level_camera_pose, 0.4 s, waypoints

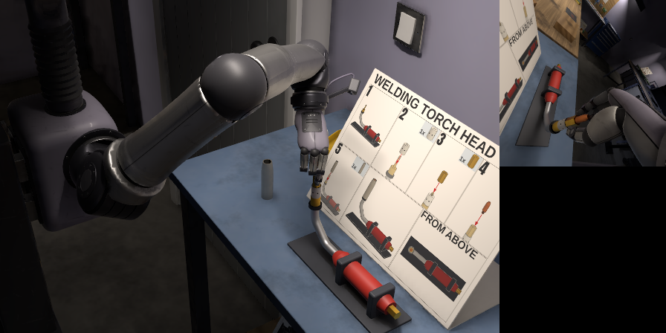R 114 719 983, 1 100 1, 0 1 -100, 12, tips 12 22 104, 13 56 106, 6 36 61, -8 34 55. Base. Camera 894, 0 58 81, 100 1 0
R529680496501600501500501400012t500500500i500500500m500500500r500500500 B500500500

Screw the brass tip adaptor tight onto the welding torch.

R529680495500600500588499452012m499500501
